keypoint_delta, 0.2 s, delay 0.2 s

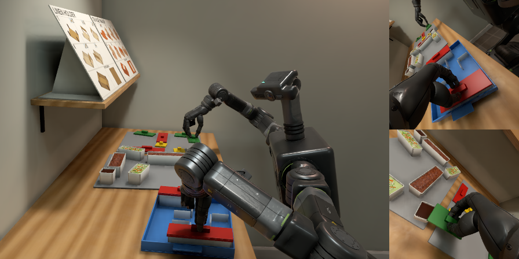R 18 412 1477, 0 100 0, -99 0 -13, 11, tips 15 29 125, 23 55 126, 6 55 125, -10 43 56, -22 42 51. L 44 439 766, 1 100 2, -6 2 -100, 16, tips 15 -30 124, 23 -61 125, 6 -61 125, -10 -43 56, -22 -41 51. Base. Camera 1365, 2 25 97, 100 -7 0

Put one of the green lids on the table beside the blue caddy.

R462501401489500496510500498t502522493i498491497m499488494r500499500l501499501 L447473525502500468497499534t500517500i500481500m500481500r500503508l500502505
